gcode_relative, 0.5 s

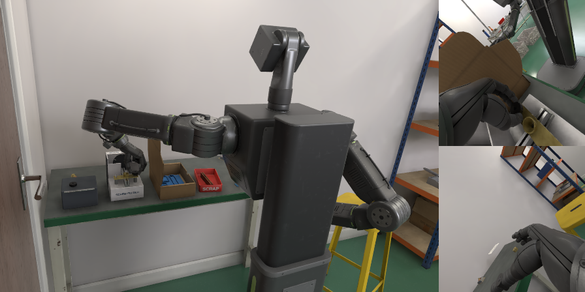R 290 -261 89, 96 28 5, 28 -96 4, 81, tips 13 -10 103, 18 89 104, 3 90 105, -11 90 102, -24 88 86. L 484 328 104, 0 0 -100, 27 96 0, 21, tips 14 -24 104, 21 -57 105, 6 -58 106, -9 -36 47, -18 -35 43. Base. Camera -691 529 653, 85 -40 -34, -40 -91 8

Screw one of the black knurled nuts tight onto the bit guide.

T1 G91 G1 X-0.2 Y0.3 Z0.2
T2 G91 G1 X-0.9 Y-0.6 Z8.6 A0.3 B0.2 C55.6 S26.2
T2 M100 (thumb) -0.2 3.7 0.2
T2 M100 (index) -0.6 -2.2 0.3
T2 M100 (middle) -1.1 -2.3 0.5
T2 M100 (ring) 0.2 1.2 3.1
T2 M100 (little) -0.3 1.0 3.0
